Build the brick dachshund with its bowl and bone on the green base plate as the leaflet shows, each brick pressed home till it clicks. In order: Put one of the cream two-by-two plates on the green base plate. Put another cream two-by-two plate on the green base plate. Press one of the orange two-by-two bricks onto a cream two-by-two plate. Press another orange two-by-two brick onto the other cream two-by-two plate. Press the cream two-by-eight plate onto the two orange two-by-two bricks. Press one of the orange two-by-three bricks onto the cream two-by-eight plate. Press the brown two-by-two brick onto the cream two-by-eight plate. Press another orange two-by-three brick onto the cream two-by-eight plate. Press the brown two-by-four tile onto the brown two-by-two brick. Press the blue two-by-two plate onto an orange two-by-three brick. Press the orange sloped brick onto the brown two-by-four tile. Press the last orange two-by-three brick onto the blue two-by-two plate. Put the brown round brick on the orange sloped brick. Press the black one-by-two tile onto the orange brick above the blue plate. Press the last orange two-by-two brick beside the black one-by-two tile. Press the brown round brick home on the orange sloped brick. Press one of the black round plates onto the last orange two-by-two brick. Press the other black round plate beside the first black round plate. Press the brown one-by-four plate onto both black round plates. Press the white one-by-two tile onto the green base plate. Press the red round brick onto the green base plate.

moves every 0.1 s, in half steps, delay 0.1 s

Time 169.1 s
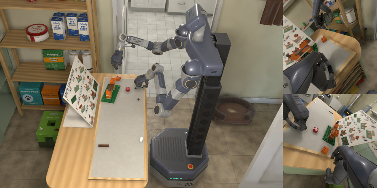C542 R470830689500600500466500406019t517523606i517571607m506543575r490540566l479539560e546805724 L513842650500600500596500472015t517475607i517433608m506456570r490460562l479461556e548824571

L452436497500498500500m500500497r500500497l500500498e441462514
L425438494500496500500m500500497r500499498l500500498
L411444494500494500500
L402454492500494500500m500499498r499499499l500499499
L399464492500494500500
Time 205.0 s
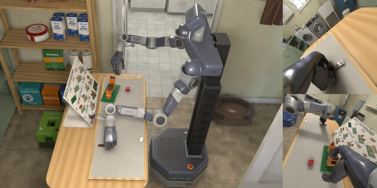C542 R478808654519597486449498414056t515512624i524584625m506582625r490540566l479539559e536794724 L464844512500600500496500600004t517468606i518441608m506456574r490460566l479461560e541810542

R582516548486560483500t500502500i500495500m500497500e614566523 Lt501498498i501503497m500500498r500499498l500500498
R573544542486560483500i500498500 Lt501497498m500500497r500500497l501500497
R565568538485560486500t500506499i500497499m500497499r500500497l500500498 Lt501496498i501504498m500500497r500500497
R556574532486552490500t500501500i500499500m500499500r499500500l501500500 Lm500500497r500500497l501499497
R550568526488540494500t500505500i500497500m500497500r500500499l500500499 Lm500500497r500500497
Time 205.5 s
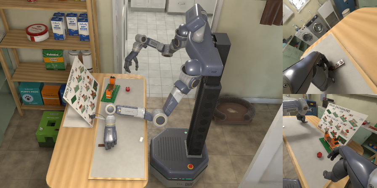C542 R499817666518591462410499456042t515519624i524576625m506575625r490541565l478539559e571815726 L464844512500600500496500600004t518467606i519441608m507456571r490460563l479461557e540810542

R538556520492526496500t500498501i500500501m500501501r500500501l500500501e589550411 Lt500497499m500500497r500500497l500500498
R526540513496516498500t500498500r500500501 L502496499m500500497r500500497l500500498
R514522510i500501500 L501476502
L500454507500504500500m500500497r499499498l500499499
R504502502 L499446537500522500500
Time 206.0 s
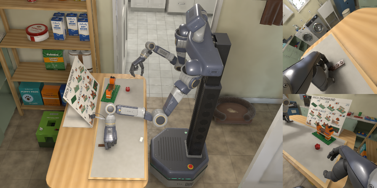C542 R507830670510587452402500479042t515518624i524575626m506575625r490540566l478539559e592828705 L465842512501600500496500600004t518467607i519441608m507456567r491460559l479460553e540810542

L498448567500540500500e510506498
L496458588500552500500e514512500
L495466594500560500500m500499500r500498499l500499499e512514504
L495470591500562500500e512512504
L496472586502562499500
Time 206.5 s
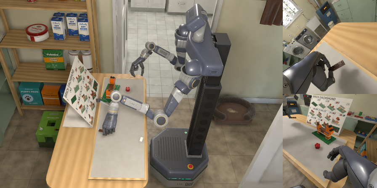C542 R507830670511587453402500478042t515518624i524575625m506575625r490540566l478539559e592828705 L463830530500600499534501594004t518467607i519441608m507456564r490459558l478459553e542812542

L497476580502562499500
L495476577501562502500
L495480574501562502500
L497486573502562499500
L496488571502562499500e500496493
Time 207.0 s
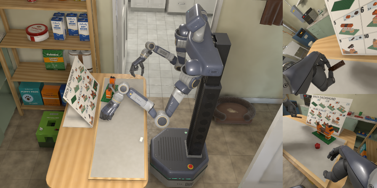C542 R507830670511587453402500478042t515518624i524575625m506575625r490540566l478539559e592828705 L461824552500600499580500560004t518467607i519441608m507455565r490457557l478458552e545814542

L496488571501562502500e497494492
L496488568501562502500e495494493
L496490568502562499500
L496490568502562499500
L496490568501562502500
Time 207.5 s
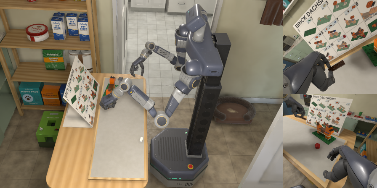C542 R507830670511587453402500478042t515518624i524575625m506575625r490540566l478539559e592828705 L460821569500600499599500511004t518467607i519441608m507455565r490457557l478458552e543812541

L498490567501562502500
L496488568500562500500
L497490570500562500500
L497490570502560499500
L496490571503560501500t499496498i500504499e459466514
